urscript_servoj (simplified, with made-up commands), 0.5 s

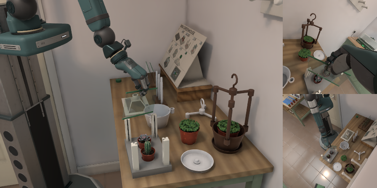R joints 7 43 118 -20 21, 597 -38 260, 9 21 -97, 92 -40 0, 0, tips 15 39 123, 24 53 125, 6 53 125. Torso joints 916. Base. Camera 940 -798 652, -37 82 -43, 92 39 -5
servoj([0.1197, 0.7509, 2.0578, -0.3476, 0.3702])
rq_move(255)
set_thumb([0.015, 0.039, 0.123])
set_index([0.024, 0.053, 0.125])
set_middle([0.006, 0.053, 0.125])
set_torso([0.916])
set_base([0.000, 0.000, 0.0000])

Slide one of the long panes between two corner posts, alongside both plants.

servoj([0.1223, 0.7491, 2.0584, -0.3463, 0.3679])
set_thumb([0.016, 0.049, 0.120])
set_index([0.023, 0.049, 0.123])
set_middle([0.006, 0.048, 0.124])
set_base([0.000, 0.000, -0.0002])
